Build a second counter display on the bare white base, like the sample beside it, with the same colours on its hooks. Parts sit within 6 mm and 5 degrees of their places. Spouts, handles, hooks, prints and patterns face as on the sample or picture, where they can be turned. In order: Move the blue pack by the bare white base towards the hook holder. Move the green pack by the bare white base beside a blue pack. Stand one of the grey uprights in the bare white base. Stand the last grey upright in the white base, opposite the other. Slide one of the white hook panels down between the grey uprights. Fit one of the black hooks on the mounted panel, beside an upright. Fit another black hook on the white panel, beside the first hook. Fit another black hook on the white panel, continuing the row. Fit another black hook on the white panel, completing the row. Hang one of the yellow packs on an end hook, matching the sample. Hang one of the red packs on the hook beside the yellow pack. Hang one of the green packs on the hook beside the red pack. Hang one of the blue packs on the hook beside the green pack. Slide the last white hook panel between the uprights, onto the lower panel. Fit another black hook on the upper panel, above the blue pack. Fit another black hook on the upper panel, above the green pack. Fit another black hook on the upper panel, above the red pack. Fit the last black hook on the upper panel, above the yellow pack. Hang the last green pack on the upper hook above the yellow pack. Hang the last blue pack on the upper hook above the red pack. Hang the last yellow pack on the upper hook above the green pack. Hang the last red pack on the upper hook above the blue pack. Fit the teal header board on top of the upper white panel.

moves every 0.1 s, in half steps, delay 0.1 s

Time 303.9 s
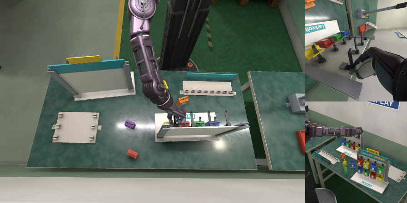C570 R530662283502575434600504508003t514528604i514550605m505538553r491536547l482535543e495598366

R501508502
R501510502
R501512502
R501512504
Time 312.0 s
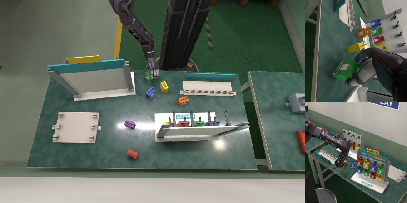C570 R505717374473593474568499427064t513501604i518578605m503578605r490578602l477579590e475614397

hold
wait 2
Rt500506500i500495500m500495500r500494500l500496502
hold
Rt500506500i500495500m500495500r500494500l500496501
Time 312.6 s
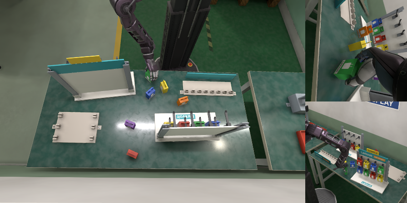C570 R505718374473593474568499427059t513503604i518576605m504576605r490576602l477577591e475614397

Rt500505500i500495500m500495500r500495500l500494500
Rt500505500i500495500m500495500r500495500l500495500
Rt500505500i500495500m500495500r500495500l500495500
Rt500503500i500499500m499500500r500496500l500497500
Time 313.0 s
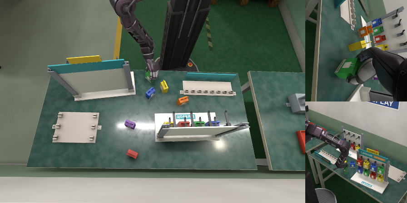C570 R505718374473593474568500427050t513507604i518570605m504570605r490568602l477570592e475614397

Rt500508500i500498500m500499500
R502486499t500509500
R503464497500498500500i500496500m500497500r500499500l500499500
R509444485500494500500i500495500l500499500
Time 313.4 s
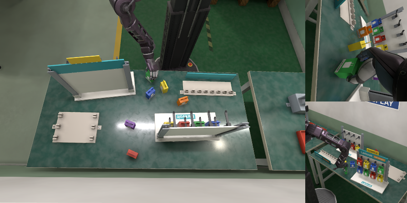C570 R505715374473593474569500427049t513509605i518571605m503571606r490566602l477568592e474612398

R512436468500488500500m500496499r500499500
R519436454500484500500
R523440446500482500500
R526444442500480500500
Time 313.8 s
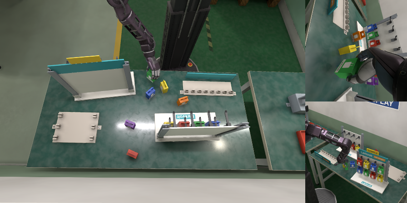C570 R508703366476593472575500434049t513509605i518571605m503571605r490565602l477567592e469603398

R528446441500478500500
R528448441500476500500
R532450440500476500500e501470481
R536454439500476500500
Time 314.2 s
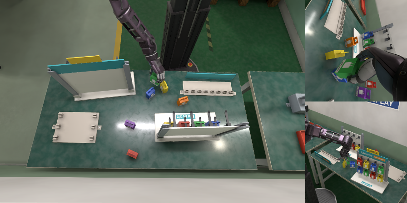C570 R513693354480593468585500447049t513509605i518570605m503571605r490565602l477567592e468596396

R539460436500476500500
R539466434500474500500
R536468431500474500500
R530468426500474500500
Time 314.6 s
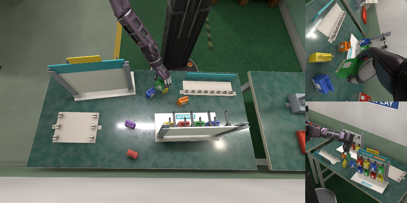C570 R520686341486593466593500462049t513509605i518570605m503571605r490565602l477567592e471592388

R526470425500476500500
R524472426500476500500
R524472426498476501500
R522472426498476501500
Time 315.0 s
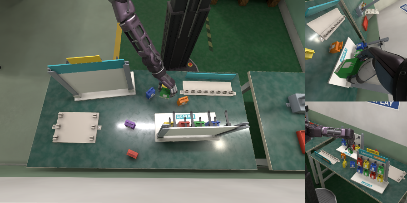C570 R525680326492593464598500478049t513509605i518570605m503571605r490565602l477567592e478589379

R520472427500478500500
R518474425500478500500
R517474423500478500500
R517476431498480501500
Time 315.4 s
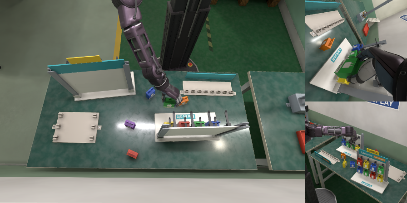C570 R528675311498593463600500494049t513509605i518570605m503571605r490565602l477567592e486590371

R515480446499484502500
R510486466498488501500
R504492484
R501496498
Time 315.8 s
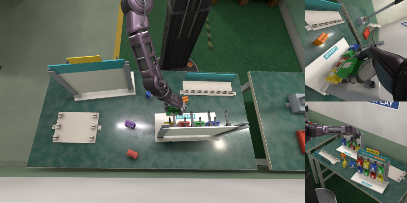C570 R530673302501593462600500503049t513509605i518570605m503571605r490565602l477567592e492592367

hold
hold
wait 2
R501498504
hold
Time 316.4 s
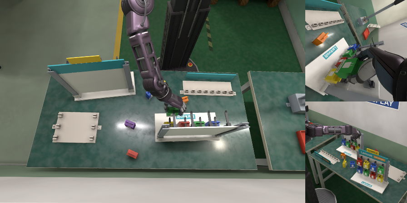C570 R530673302501593462600500502049t513509605i518570605m503571605r490565602l477567592e492592367

R501498504
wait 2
R499498490502500501500
R497496480504500501500
R499498471
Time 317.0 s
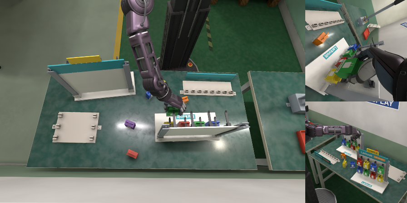C570 R530673301501593463600500502049t513509605i518570605m503571605r490565602l477567592e494592366

R501500471502500501500
R501502471
R501500471
R502504475
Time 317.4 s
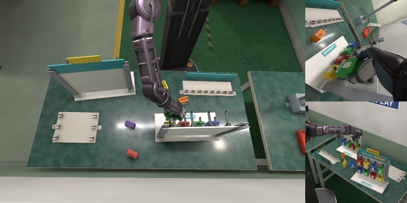C570 R530673295501594465600500502049t513509605i518570605m503571605r490565602l477567592e501596363

R501506481
R502504491
hold
hold
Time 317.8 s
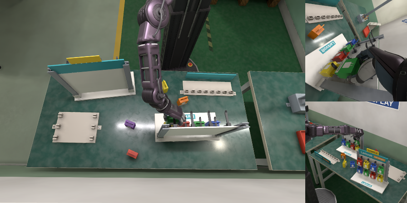C570 R530674292500594465600500502049t513509605i518570605m503571605r490565602l477567592e505599361

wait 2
Rt500506500i499497500m500498500
Rt500502500i500499500m500499500
Rt500499500i500501500m500501500r500501500l500501500
Rt500497500i500503500m500503500r500504500l500504500
Rt500495500i500505500m500505500r500506500l500505500
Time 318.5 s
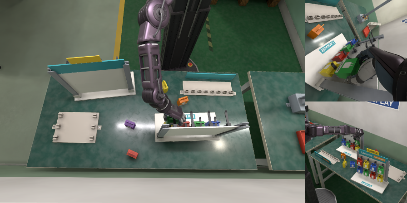C570 R529674292500593464600501502053t513507605i518573606m503573605r490567602l477569592e505599361

Rt500492500i500507500m500507500r500512500l500510499
Rt500494500i500505500m500505500l501507499
Ri500502500m500502500
R501496504l500502499
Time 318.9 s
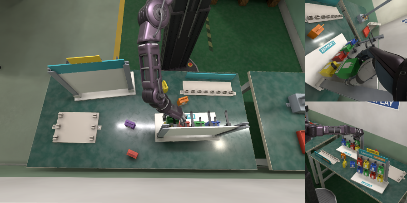C570 R529674292500593464600501502065t513500605i518578606m503578605r490578602l477577591e505599361

R503478510
R501456518
R500438525t500501500l500500501
R500434531500502500500
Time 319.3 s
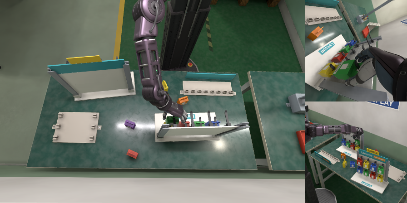C570 R529666295500593464600501502065t513500605i518578606m503578605r490578602l476579590e498592363

R498442533500514500500l501500500
R495456534499528498500l500501500
R495470534500538494500
R496478532500540492500e455468534
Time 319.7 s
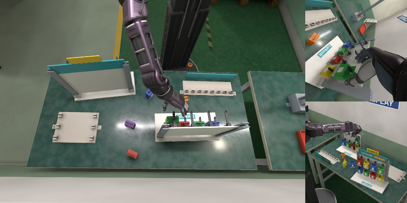C570 R528658300496593464599499486064t513501605i518578606m503578605r490578602l477579590e488580369

R499484527497540488500
R502488522495538487500
R503492520492538484500
R505498519492536484500
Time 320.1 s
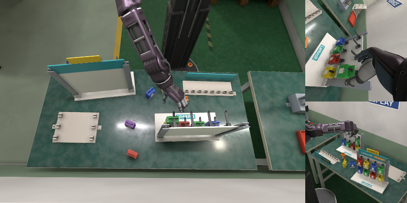C570 R528656305494593463592490461064t513501605i518578606m503578605r490578602l477579590e482576373

R498502523494538485500
R491506527497538488500
R484508533500540494500e484498517
R477512539503540497500e479504522
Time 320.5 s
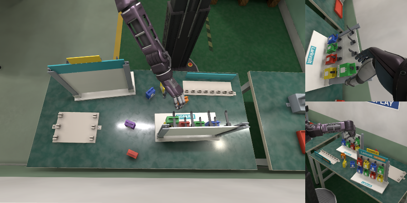C570 R526657309492592462577481439064t513501605i518578606m503578605r490578602l477579590e480574376

R471516547509540502500e474510527
R469518554512540505500e476512527
R470522558514538507500e479516524
R471528557514538507500e482522519
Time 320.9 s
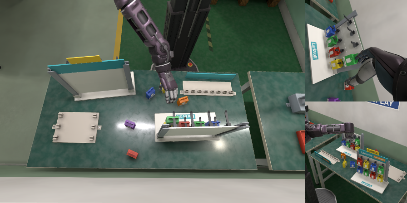C570 R519661321480594474555489418064t513501605i518578606m503578605r490578602l477579590e475576381

R477532545512538505500
R481534538509540504500e496538509
R487536528507540502500e496544507
R488538526506542500500e502546501
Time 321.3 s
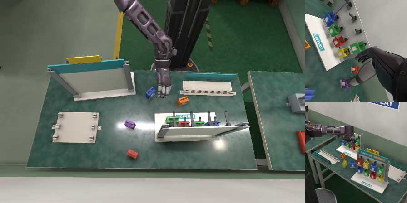C570 R515667328473595485535495406064t513501605i518578606m503578605r490578602l477579590e474583383

R491538521504542499500
R492540519501542498500
R494540516501542498500
R495540514501542498500
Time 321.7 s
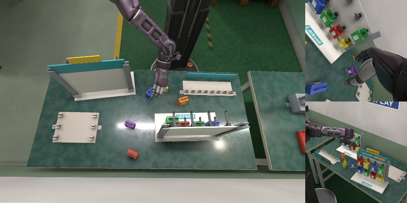C570 R513675332471596495506497400064t513501605i518578606m503578605r490578602l477579590e477590380

R495540514502540499500
R495540514500540500500
R495540514499540498500
R495540514499542498500
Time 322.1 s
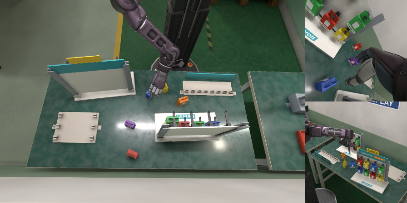C570 R512684335472596504478498402064t513501605i518578606m503578605r490578602l477579590e482596376

R493540514501542498500e528526482
R493540514501542498500
R493538514501540498500
R494538516500542500500
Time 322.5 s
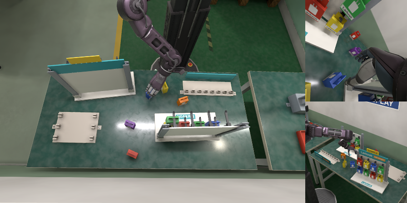C570 R510692338477596512452499412064t513501605i518578606m503578605r490578602l477579590e488602373

R493538514500538500500
R495534514499536498500
R497528511501528498500
R498518509502520499500
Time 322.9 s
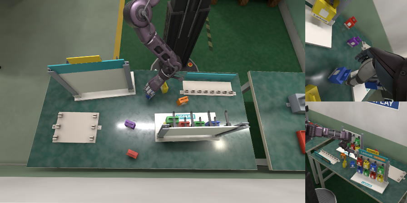C570 R509699340481597518432500427064t513501605i518578606m503578605r490578602l477579590e492607373

R499510504500510500500
hold
hold
R502498501500500500500
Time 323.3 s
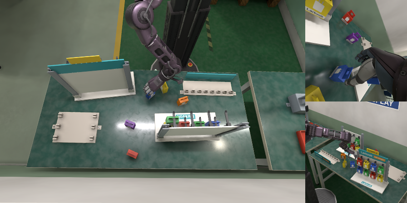C570 R509700341482597519428500430064t513501605i518578606m503578605r490578602l477579590e493609373

hold
R499510502
R493532506
R488554511e519528501
R487564514
R489560513
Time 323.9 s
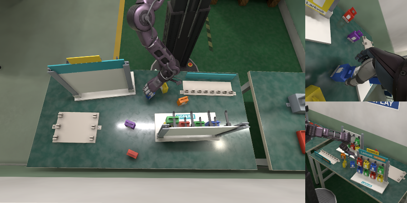C570 R507707342482597519428500430064t513501605i518578606m503578605r490578602l477579590e496613373

R491552513
R494534508
R497516505
hold
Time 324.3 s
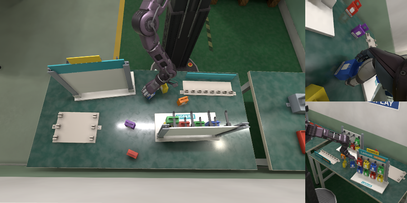C570 R505717344482597519429500430064t513501605i518578606m503578605r490578602l477579590e498618374

hold
R502498501501500502500
hold
hold
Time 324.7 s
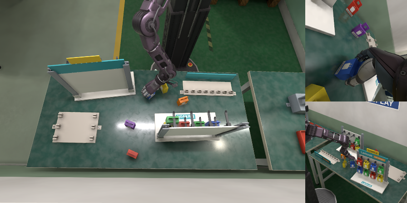C570 R505717344482596519429500430064t513501605i518578606m503578605r490578602l477579590e499619374

Rt500504500i500496500m500495500r500495500l500497501
hold
Ri500496500m500495500r500495500l500496501
Rt500504500i500496500m500495500r500495500l500492501
Ri500496500m500495500r500495500
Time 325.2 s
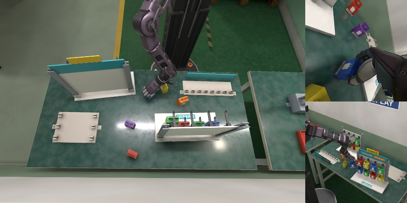C570 R505717344482596519429500430056t513504605i518574606m503573605r490573602l477575591e499619374

Rt500504500i500496500m500495500r500495500l500494500
Rt500504500i500496500m500498500r500495500l500495500
Rt500499500i500495500m500501500r500495500l500495500
Rt499500500i500500499m500499500l500498500
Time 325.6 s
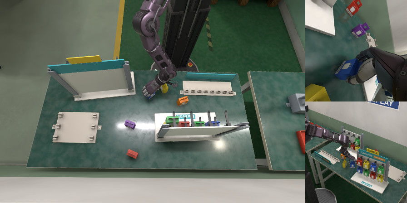C570 R505717344482596519429500430050t513506605i518570606m503570606r490567602l477567592e499619374

Rt500505500i500499500m500498500
R502494499t500510500i500498500m500497500
R504474499500498500500
R509452496500492500500t500507500i500496500m500496499
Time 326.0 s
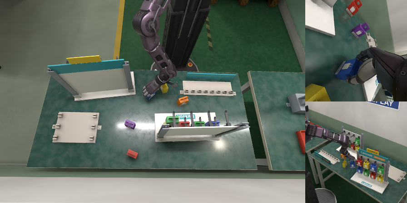C570 R505716344481596519429500430049t513508605i518570605m503570606r490564602l477565592e498618374

R520446491500478500500i500495500r500499500
R531456486500466500500e487466489
R539466482500460500500e495472487
R540470479500458500500e497476488
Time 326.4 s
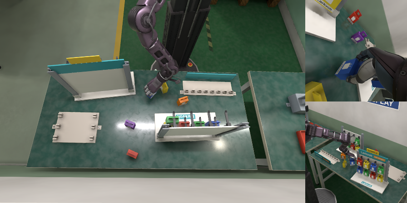C570 R510706341478596515444500417049t513507605i518569606m503569605r490564602l477565592e495611372

R538470480500458500500e496476491
R538470480500456500500
R541470481500458500500
R541472481500458500500
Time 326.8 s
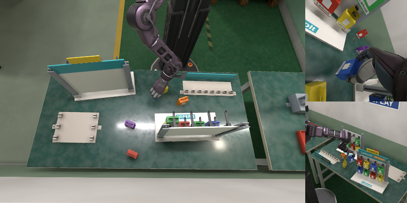C570 R516701337475596509467500406049t513507605i518569606m503569605r490563602l477565592e494607371

R538470480500458500500e490486501
R538472480500456500500e485488506
R538470480499458498500e488482501
R538470480499458498500
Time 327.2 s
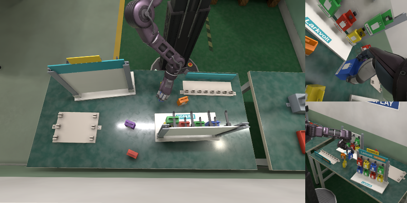C570 R524696332473596502495500400049t513507605i518569606m503569605r490563602l477565592e492604371

R538470480500458500500
R538470480500458500500
R538470480500458500500e490488503
R536470480500458500500
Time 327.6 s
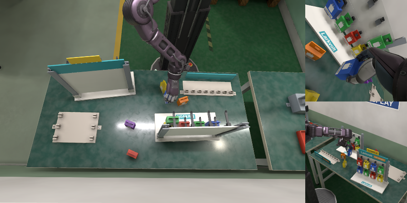C570 R531690328474596494524500403049t513507605i518569606m503569605r490563602l477565592e491600370

R536470480500458500500
R538470480499458498500
R539472482500458500500
R539470482500456500500
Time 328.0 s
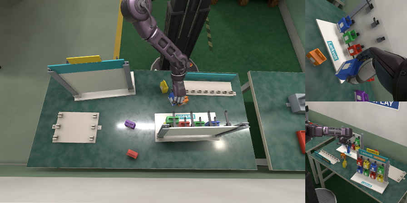C570 R538685323477597487550500414049t513507605i518569606m503569605r490563602l477565592e491596369

R538470480500458500500t501507500i500497500
R536470478499458498500
R536470478499458498500
R534472479500458500500
